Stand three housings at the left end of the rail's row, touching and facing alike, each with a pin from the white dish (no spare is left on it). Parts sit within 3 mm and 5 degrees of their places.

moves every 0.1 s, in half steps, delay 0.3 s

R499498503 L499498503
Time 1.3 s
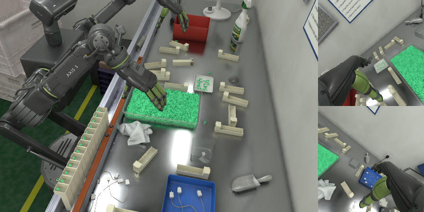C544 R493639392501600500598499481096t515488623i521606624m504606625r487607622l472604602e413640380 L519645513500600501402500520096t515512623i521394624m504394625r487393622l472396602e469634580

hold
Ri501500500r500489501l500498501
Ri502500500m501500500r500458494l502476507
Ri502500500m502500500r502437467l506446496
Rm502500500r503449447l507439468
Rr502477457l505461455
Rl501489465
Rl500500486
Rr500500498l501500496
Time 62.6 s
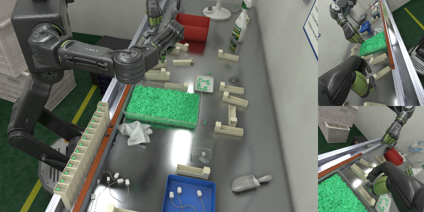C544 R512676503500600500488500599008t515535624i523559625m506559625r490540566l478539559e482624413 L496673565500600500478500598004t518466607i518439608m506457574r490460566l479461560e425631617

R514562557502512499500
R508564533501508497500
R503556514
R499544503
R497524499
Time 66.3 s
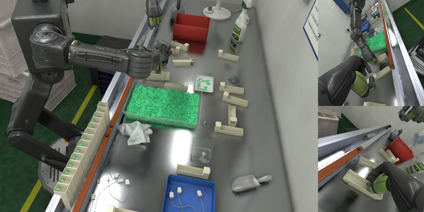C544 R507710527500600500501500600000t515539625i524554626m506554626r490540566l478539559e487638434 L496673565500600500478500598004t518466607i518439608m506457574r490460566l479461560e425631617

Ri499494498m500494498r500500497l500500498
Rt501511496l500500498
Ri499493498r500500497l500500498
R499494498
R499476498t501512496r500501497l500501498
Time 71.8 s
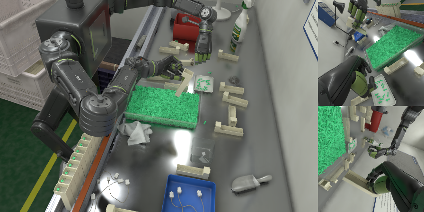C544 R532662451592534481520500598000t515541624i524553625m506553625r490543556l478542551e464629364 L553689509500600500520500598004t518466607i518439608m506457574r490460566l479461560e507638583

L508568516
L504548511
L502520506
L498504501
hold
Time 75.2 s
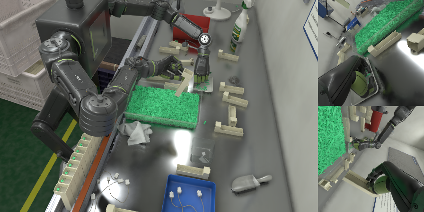C544 R532662451592534481520500598000t514540624i523552625m506553625r490543556l478542551e464629364 L557723515500600499519500598004t517467606i518439608m506457574r490460566l479461560e506653579

L503498497
L506498494500504500500
L508498493
L508498493500504500500
L506496494500504500500
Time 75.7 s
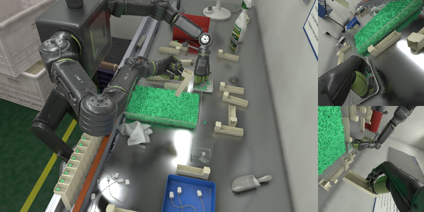C544 R532662451592534481520500598000t514540624i523552625m506553625r490543556l478542551e464629364 L558723515501600500519500598004t517467606i518439608m506457574r490460566l479461560e506653578

L504498494500504500500
L506498494499504498500
L505498496
L501500497500502500500
hold
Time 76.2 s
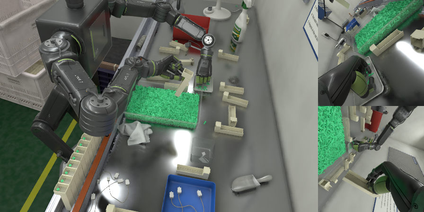C544 R532662451592534481520500598000t514540624i523552625m506553625r490543556l478542551e464629364 L560723514500600500523500597004t517467606i518439608m506457574r490460566l479461560e508653574

hold
Lt501500500i500500501
Lt500495500i500504501
hold
Lt500496500i501505500
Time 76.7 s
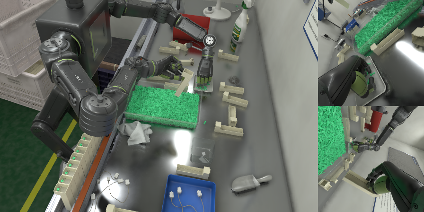C544 R532662451592534481520500598000t514540624i523552625m506553625r490543556l478542551e464629364 L561723513501600500525500597004t517467606i518439607m506457574r490460566l479461560e509654573

Li500505500
Lt500503500i500501500
Lt500500498i500502498m500500499r500500499l500499499
Lt501499498m500500497r500500497l501500497
Rt500511496 Lt501497499i501503499
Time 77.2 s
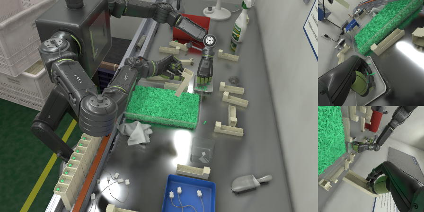C544 R532662451592534481520500598000t514540624i523552625m506553625r490543556l478542551e464629364 L561723513501600500525500597000t517463607i519444608m506457574r490460566l479461560e509653573

Lm500500497r500500497l501500497
Lm500500497r500500497
L498498501m500500497l500499498
Lm500500497r500499498
Li500503499r500499498l500499499
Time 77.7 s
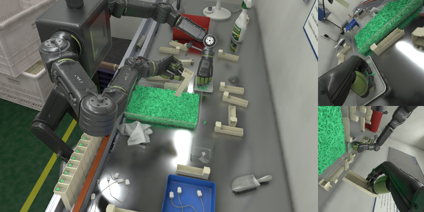C544 R532662451592534481520500598000t514540624i523552625m506553625r490543556l478542551e464629364 L561723513500600500525500597000t518464606i519445607m506457571r490460563l479461557e509654573

L497492499
L497484499
L499478498
L501476497
L507466491
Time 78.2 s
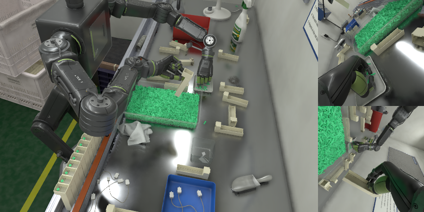C544 R532662451592534481520500598000t514540624i523552625m506553625r490543556l478542551e464629364 L561722513500600500525500597000t518464606i519446608m507457567r490459560l479460554e509653573

L514454485
L519444481
L521440480
L516450484
L509464488
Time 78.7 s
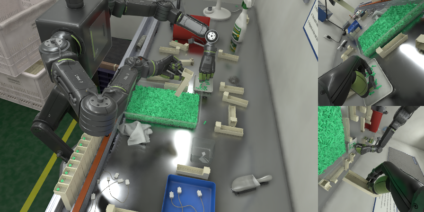C544 R532662451592534481520500598000t514540624i523552625m506553625r490543556l478542551e464629364 L563715511501600500525500597000t518464606i519446608m507457567r490459559l479460554e510650572

L504478494
hold
hold
L497498499
hold
